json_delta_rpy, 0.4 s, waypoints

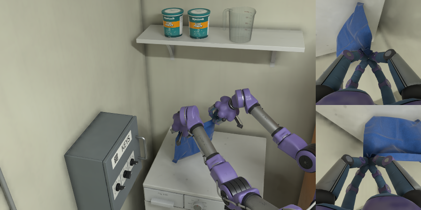R 926 -96 1086, 68 9 -73, 41 78 48, 4, tips 0 -13 177, 11 1 176, 0 11 175, -9 -1 174. L 927 112 1088, 65 -23 -72, 12 97 -20, 3, tips 0 13 176, 12 -1 175, 0 -10 175, -9 1 174. Camera -308 838 2087, 77 -37 -51, -46 -88 -6

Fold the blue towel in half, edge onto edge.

{"right": {"position": {"x": 52.9, "y": 0.4, "z": 38.9}, "rotation": {"roll": -0.9, "pitch": -9.8, "yaw": -1.7}, "grip": 0.00, "thumb": {"thumb_x": 0.0, "thumb_y": 14.2, "thumb_z": -9.0}, "index": {"index_x": -19.9, "index_y": -1.1, "index_z": -12.9}, "middle": {"middle_x": -0.2, "middle_y": -18.6, "middle_z": -11.9}, "ring": {"ring_x": 16.4, "ring_y": 1.0, "ring_z": -10.9}}, "left": {"position": {"x": 52.0, "y": 0.3, "z": 38.8}, "rotation": {"roll": -0.8, "pitch": -9.3, "yaw": 2.2}, "grip": 0.00, "thumb": {"thumb_x": 0.0, "thumb_y": -12.5, "thumb_z": -7.9}, "index": {"index_x": -18.0, "index_y": 1.0, "index_z": -10.9}, "middle": {"middle_x": -0.1, "middle_y": 17.5, "middle_z": -11.9}, "ring": {"ring_x": 15.4, "ring_y": -1.1, "ring_z": -10.6}}}
